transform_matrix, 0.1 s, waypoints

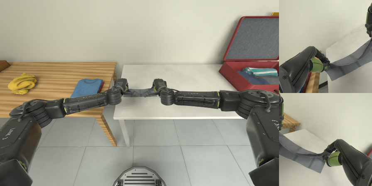R 607 -103 151, 49 9 -87, 87 0 49, 0, tips 15 46 122, 20 57 125, 4 55 124, -13 51 121, -27 53 110. L 606 92 155, 49 -7 -87, -87 0 -49, 0, tips 17 -40 125, 23 -52 126, 8 -49 126, -13 -47 122, -28 -49 109. Base. Head 0 46. Camera 104 0 625, 69 0 -72, 0 -100 0
right matrix: -0.043 0.870 0.491 0.607 0.996 -0.001 0.088 -0.103 0.077 0.492 -0.867 0.151; gripper: 0.000; thumb: 0.015 0.046 0.122; index: 0.020 0.057 0.125; middle: 0.004 0.055 0.124; ring: -0.013 0.051 0.121; little: -0.027 0.053 0.110
left matrix: -0.037 -0.870 0.491 0.606 -0.997 0.000 -0.075 0.092 0.065 -0.492 -0.868 0.155; gripper: 0.000; thumb: 0.017 -0.040 0.125; index: 0.023 -0.052 0.126; middle: 0.008 -0.049 0.126; ring: -0.013 -0.047 0.122; little: -0.028 -0.049 0.109
base: 0.000 0.000 0.000
head: 0.001 0.801

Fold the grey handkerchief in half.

right matrix: -0.046 0.867 0.496 0.603 0.996 0.004 0.087 -0.102 0.073 0.499 -0.864 0.119; thumb: 0.019 0.073 0.106; index: 0.019 0.037 0.117; middle: 0.005 0.047 0.121; little: -0.028 0.054 0.110
left matrix: -0.037 -0.865 0.501 0.602 -0.997 -0.001 -0.075 0.092 0.066 -0.502 -0.862 0.125; gripper: 0.001; thumb: 0.020 -0.080 0.103; index: 0.018 -0.028 0.114; middle: 0.005 -0.039 0.120; little: -0.028 -0.050 0.109
head: 0.001 0.786
